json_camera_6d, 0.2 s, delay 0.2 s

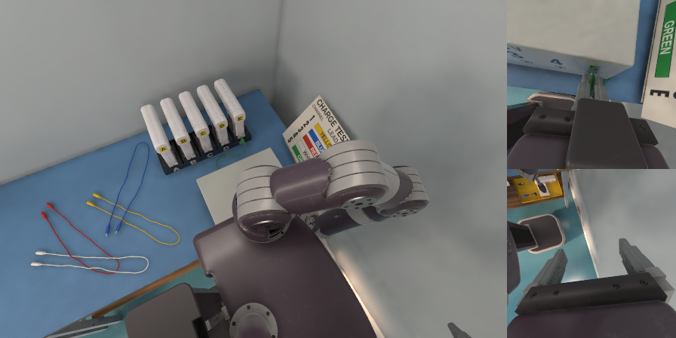R 399 262 408, 15 5 99, 89 -43 -12, 94. L 131 131 919, -29 -17 94, 90 -39 21, 11. Base. Head 63 63. Camera 935, 0 -45 -89
{"right": {"position": [0.399, 0.262, 0.408], "rotation": [-0.424, -0.899, 0.109, 0.893, -0.435, -0.119], "gripper": 0.094}, "left": {"position": [0.131, 0.131, 0.919], "rotation": [-0.334, -0.905, -0.264, 0.896, -0.392, 0.210], "gripper": 0.011}, "base": [0.000, 0.000, 0.000], "head": [1.100, 1.099]}

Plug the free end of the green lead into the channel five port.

{"right": {"position": [0.399, 0.263, 0.408], "rotation": [-0.423, -0.899, 0.108, 0.893, -0.435, -0.119], "gripper": 0.094}, "left": {"position": [0.128, 0.127, 0.921], "rotation": [-0.335, -0.908, -0.251, 0.895, -0.390, 0.217], "gripper": 0.000}, "base": [0.000, 0.000, 0.000], "head": [1.100, 1.099]}
